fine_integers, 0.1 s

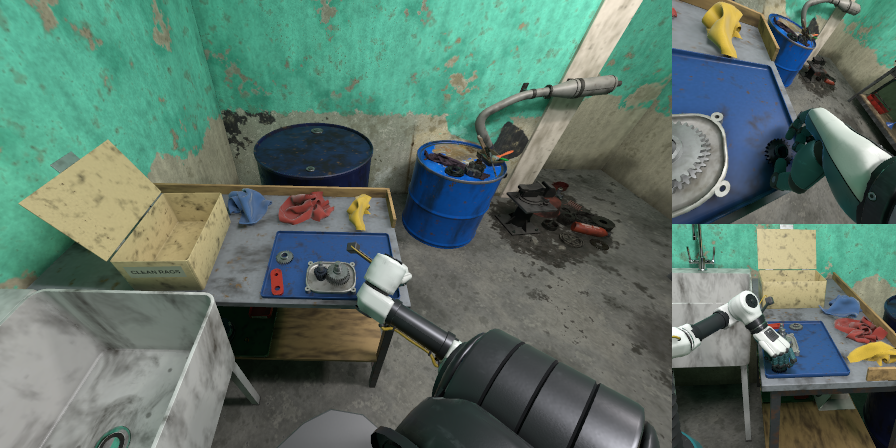R 335 -465 821, 15 4 -99, 17 -98 -1, 19, tips 16 23 106, 17 71 107, 6 43 75, -10 40 66, -21 39 60. Base. Head -39 41. Camera 68 -58 1473, 57 -48 -67, -63 -78 1
33550,-46489,82051,-30985,-2716,-2422,1912,1646,2282,10638,1682,7061,10745,648,4327,7458,-973,4035,6632,-2131,3920,5962,0,0,0,-6823,7109

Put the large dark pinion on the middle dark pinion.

33588,-46505,80918,-30996,-2735,-2436,1925,1647,2275,10697,1669,7053,10747,650,4328,7469,-977,4070,6584,-2111,3921,5967,2,0,4,-6818,7110
